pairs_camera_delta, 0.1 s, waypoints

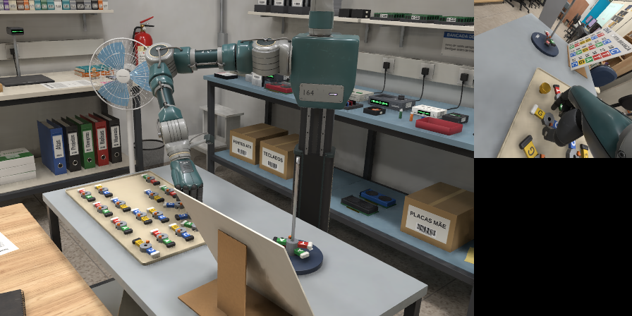R -124 141 1331, -3 95 32, 44 30 -84, 24, tips 15 20 124, 15 74 126, 7 43 74, -10 40 66, -21 40 58. Base. Camera 1457, 2 -94 -33

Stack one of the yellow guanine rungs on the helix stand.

position x=+0 y=-7 z=-2 rotation rx=+2.8 ry=-4.4 rz=-5.5 grip=-1 thumb thumb_x=+0 thumb_y=+0 thumb_z=+0 index index_x=+0 index_y=+0 index_z=+0 middle middle_x=+0 middle_y=+0 middle_z=+0 ring ring_x=+0 ring_y=+0 ring_z=-1 little little_x=+0 little_y=+0 little_z=+0 | base forward=+0 left=+0 turn_left=+0.0
